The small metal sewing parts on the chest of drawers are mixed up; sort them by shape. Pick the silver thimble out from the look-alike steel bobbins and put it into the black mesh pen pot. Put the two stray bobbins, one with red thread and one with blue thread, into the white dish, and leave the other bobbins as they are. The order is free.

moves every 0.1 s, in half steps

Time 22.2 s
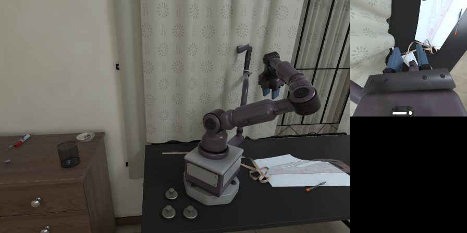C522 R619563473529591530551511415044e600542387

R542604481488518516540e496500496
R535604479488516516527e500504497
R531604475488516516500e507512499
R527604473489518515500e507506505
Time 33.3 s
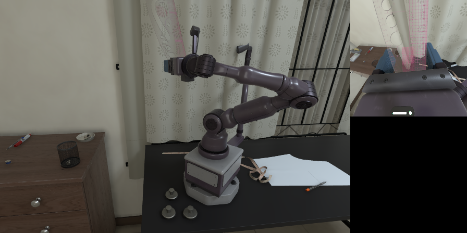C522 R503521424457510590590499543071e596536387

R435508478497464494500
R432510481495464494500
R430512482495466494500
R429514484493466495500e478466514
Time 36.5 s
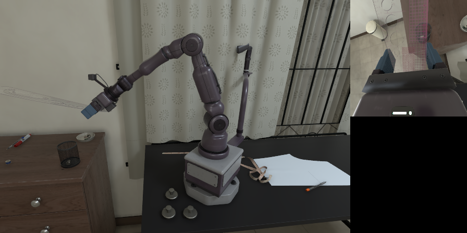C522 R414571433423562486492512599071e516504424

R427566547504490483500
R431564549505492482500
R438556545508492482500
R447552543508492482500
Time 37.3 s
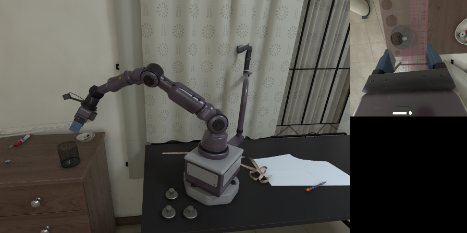C522 R391594450447584486480505598071e482532427

R476534521512494484500
R481528517512494486500
R484522515509494489500
R488516511506496492500
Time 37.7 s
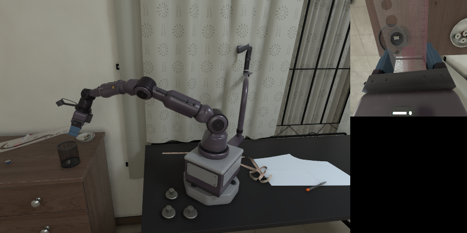C522 R387601454458590491476499597071e475544429

R494510505
R496504501501500499500
hold
hold
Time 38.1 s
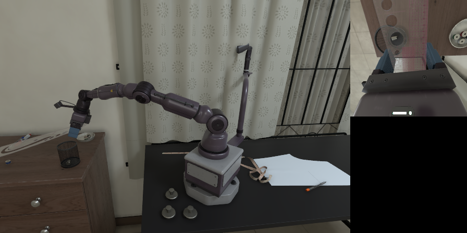C522 R386602454461592492476498597071e474547431

hold
R500498500
hold
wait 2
R500502500500500497500
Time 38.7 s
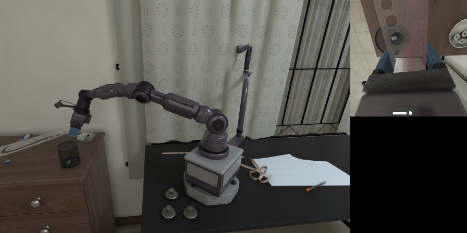C522 R386602454461592492476498597071e474547431

R500502500500500494500
R500504500500500494500
R500504500500500494500
R499504501502498493500
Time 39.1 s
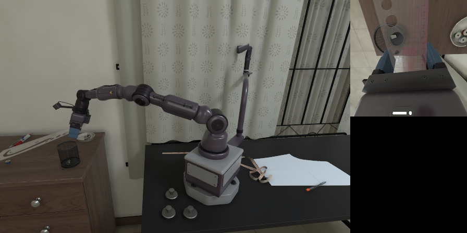C522 R386603454465593492476499597071e473550432

R499504501500498492500
R501506501500500492500
R500504500500500494500
R500502500502500496500
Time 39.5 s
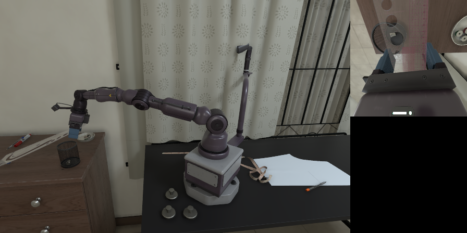C522 R386604454471595493475499597071e472556435

R500502500500500497500
R501500501500500497500
R508496509500498494500
R517488519500496494500
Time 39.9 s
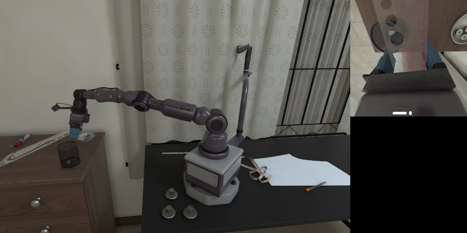C522 R386604455474596493474500597071e471558437

R524482527502496493500
R525478528502496493500
R527478530502496493500
R527478530502496493500
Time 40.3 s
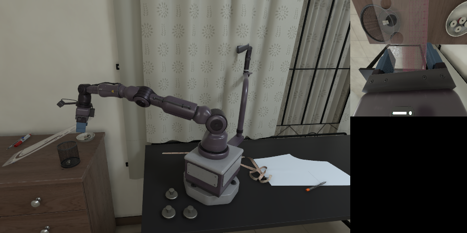C522 R392599462479598493471500596071e473553438

R527478533503494494500
R527478533503494494500
R527478533502494493500
R527480533502496493500
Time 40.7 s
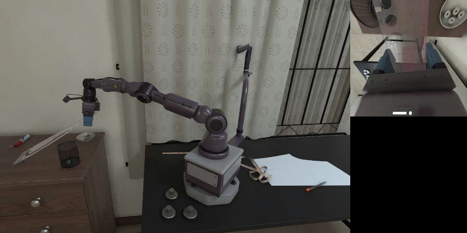C522 R397595468484598494467500594071e474550440

R527482533503496494500
R527482533503494494500
R527482533502494493500
R529482533502494493500
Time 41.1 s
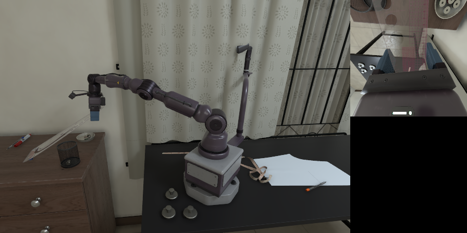C522 R403591475488599495463500593071e476547443

R531482531503496494500
R534484529502498496500
R534486526502498496500
R534486526502498496500
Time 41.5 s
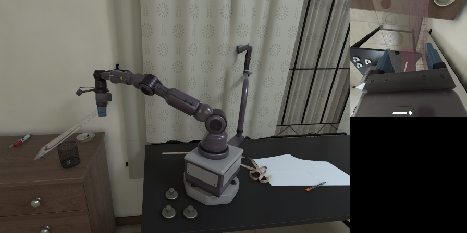C522 R411587482492600497461500592071e478542443

R537488523502500496500
R540488520502500496500
R540488518503500497500
R542488519503502497500
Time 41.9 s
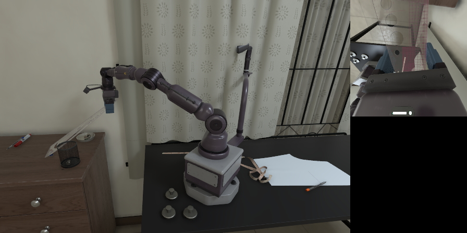C522 R418585486495600498461500592071e481536441

R542490519502504496500
R542490516502504496500
R542488513502504496500
R543488512502504496500
